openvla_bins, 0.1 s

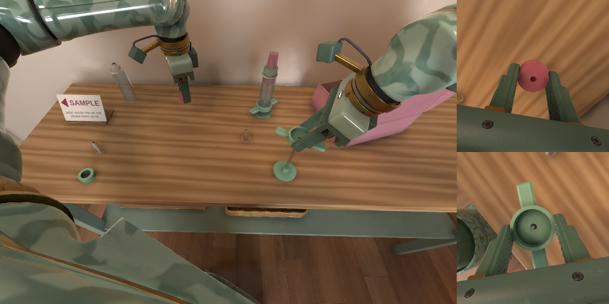R 150 -33 382, -37 37 86, 48 -71 51, 49. L -120 -161 527, -1 58 82, -36 -77 54, 32. Base. Head 29 54. Camera 436, 0 -58 -81

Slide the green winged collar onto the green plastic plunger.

128 129 130 128 128 128 90 128 128 128 128 128 128 51 128 128 128 128 128
